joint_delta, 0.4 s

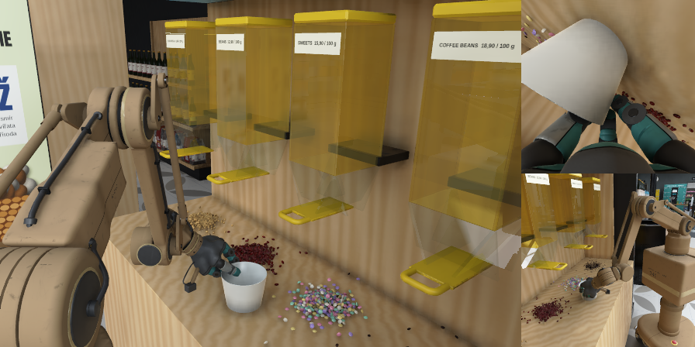R joints -9 70 156 -49 78 -23, 669 -66 790, 31 -70 -64, 83 53 -17, 8, tips 0 -13 120, 13 8 122, -13 7 121. Torso joints 115. Camera -282 -274 1361, 94 13 -30, 15 -99 1

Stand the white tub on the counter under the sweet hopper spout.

R510467487502492493502t500499499i501501500m498501502
